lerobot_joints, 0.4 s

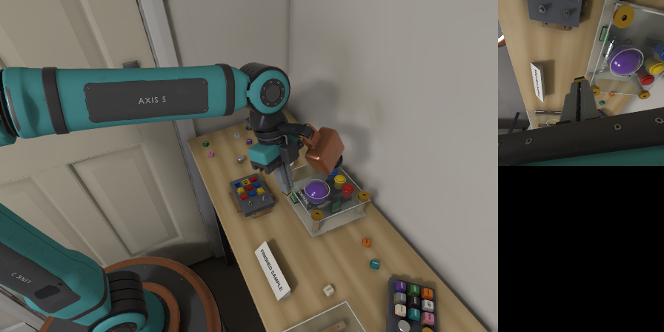R joints 11 -15 118 -16 71 74, 504 -144 127, 5 -28 -96, 98 18 0, 3. Camera 213 -483 632, 36 61 -70, 82 -57 -7
{"j1.pos": 10.7, "j2.pos": -14.6, "j3.pos": 118.2, "j4.pos": -16.5, "j5.pos": 71.0, "j6.pos": 73.6, "grip.pos": 2}

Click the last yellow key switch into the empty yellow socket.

{"j1.pos": -5.4, "j2.pos": -13.2, "j3.pos": 121.7, "j4.pos": -16.1, "j5.pos": 76.4, "j6.pos": 109.5, "grip.pos": 0}
